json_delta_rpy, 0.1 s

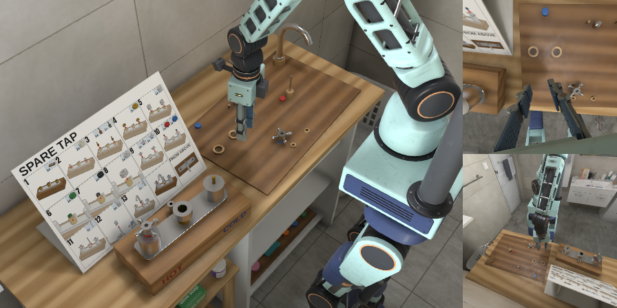R 400 105 134, 0 1 -100, 27 -96 -1, 38. Base. Camera -144 858 1126, 40 -51 -76, -79 -61 -1

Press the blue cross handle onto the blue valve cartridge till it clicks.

{"arm": {"position": {"x": -8.4, "y": -22.3, "z": -4.9}, "rotation": {"roll": 0.1, "pitch": 0.2, "yaw": -1.1}}}
